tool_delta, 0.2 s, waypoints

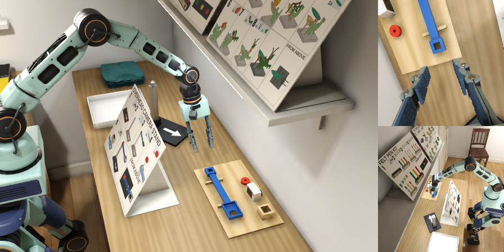R 54 900 1150, 21 97 -11, -95 18 -26, 46. Base. Camera 1788, 0 58 81, 100 0 0

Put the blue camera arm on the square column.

R537489516492516495500 B500500500
